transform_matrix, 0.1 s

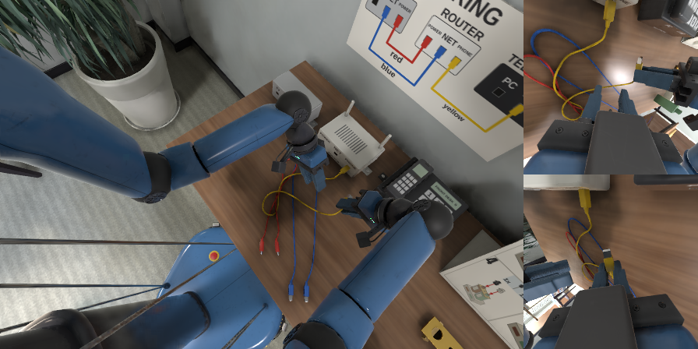R 483 -54 77, -14 52 -84, 22 -81 -54, 14. L 453 42 107, 3 -52 -85, 1 -85 52, 33. Base. Camera 199 -71 754, 22 30 -93, 81 -59 0
right matrix: 0.965 0.224 -0.138 0.483 0.263 -0.811 0.522 -0.054 0.005 -0.540 -0.841 0.077; gripper: 0.014
left matrix: 0.999 0.014 0.030 0.453 0.028 -0.855 -0.518 0.042 0.018 0.519 -0.855 0.107; gripper: 0.033
base: 0.000 0.000 0.000

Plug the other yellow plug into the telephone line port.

right matrix: 0.985 0.163 -0.053 0.496 0.171 -0.925 0.339 -0.102 0.006 -0.343 -0.939 0.073; gripper: 0.000
left matrix: 0.965 -0.251 -0.077 0.426 -0.262 -0.909 -0.323 0.038 0.011 0.332 -0.943 0.100
